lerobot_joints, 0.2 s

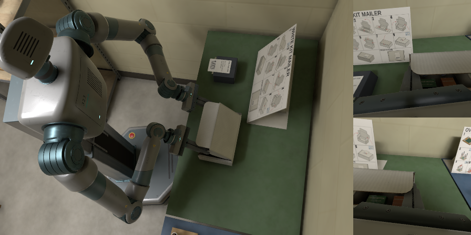R joints 9 21 -62 122 -35 -96 77, 487 -126 144, 77 -24 -60, -33 -94 -5, 2. L joints 23 33 -70 120 -16 -69 71, 545 82 142, 78 -19 -59, -20 -98 6, 2. Torso joints 911. Camera 573 -473 1483, -15 36 -92, 98 -3 -17
{"right_j1.pos": 9.2, "right_j2.pos": 21.1, "right_j3.pos": -61.6, "right_j4.pos": 121.5, "right_j5.pos": -34.8, "right_j6.pos": -95.6, "right_j7.pos": 77.4, "right_grip.pos": 1, "left_j1.pos": 23.0, "left_j2.pos": 33.4, "left_j3.pos": -70.1, "left_j4.pos": 119.6, "left_j5.pos": -15.6, "left_j6.pos": -68.8, "left_j7.pos": 70.9, "left_grip.pos": 1, "t1.pos": 911.3}

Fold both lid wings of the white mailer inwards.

{"right_j1.pos": 6.6, "right_j2.pos": 22.3, "right_j3.pos": -66.3, "right_j4.pos": 116.0, "right_j5.pos": -46.6, "right_j6.pos": -90.1, "right_j7.pos": 83.9, "right_grip.pos": 0, "left_j1.pos": 17.4, "left_j2.pos": 34.2, "left_j3.pos": -70.9, "left_j4.pos": 115.6, "left_j5.pos": -31.3, "left_j6.pos": -60.6, "left_j7.pos": 76.9, "left_grip.pos": 0, "t1.pos": 911.9}
